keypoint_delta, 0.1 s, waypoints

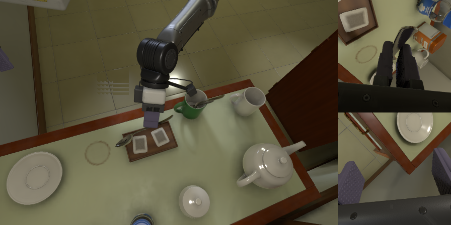R -381 390 254, 36 81 -47, -17 -43 -88, 94. L -2 470 189, -5 77 -64, 1 -64 -77, 10. Base. Camera 635, 9 90 42, 99 -10 0

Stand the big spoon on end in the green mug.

R500500499499501500499501500 L523458540560507514570492501 B500500500
